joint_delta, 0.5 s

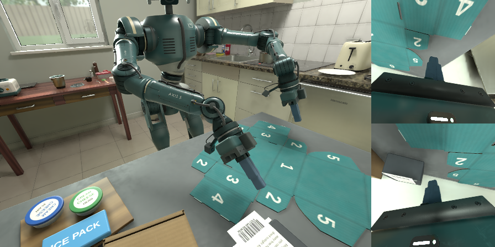R joints 69 20 -82 54 32 -39 30, 745 -162 888, 79 3 -61, -30 89 -35, 0. L joints 84 36 -100 79 63 -66 72, 616 235 889, 40 14 -90, -32 95 0, 0. Torso joints 412. Base. Camera 903 -443 1203, -76 44 -47, 52 85 -4

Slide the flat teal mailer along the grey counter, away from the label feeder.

R452454496403455573523501 L440474479454458561526500 B500500500
